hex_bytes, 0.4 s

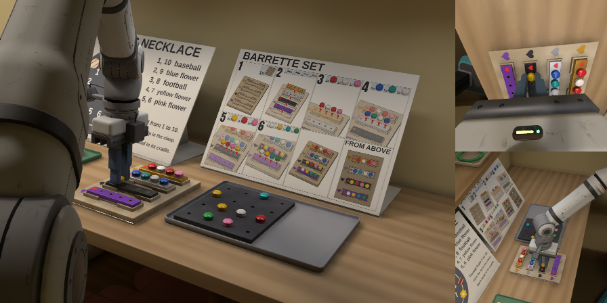R -181 375 951, 0 100 -1, 49 1 87, 16. Camera 419, 2 31 95, 100 -8 0

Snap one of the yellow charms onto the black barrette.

8038018AB800800800FF2
